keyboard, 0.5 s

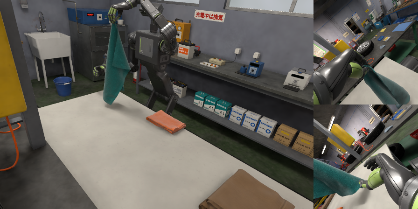R -411 556 1525, 49 4 -87, -87 -3 -49, 46, tips 15 16 124, 21 77 125, 4 78 126, -12 79 122, -27 81 110. L -265 145 1334, -31 95 -10, 86 32 40, 0, tips 15 -45 122, 21 -55 125, 4 -55 124, -12 -50 122, -27 -52 109. Base. Camera 1549, 4 47 88, 100 -8 0

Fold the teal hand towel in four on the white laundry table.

R> x1 L> a1 f1 s1 k11 l12
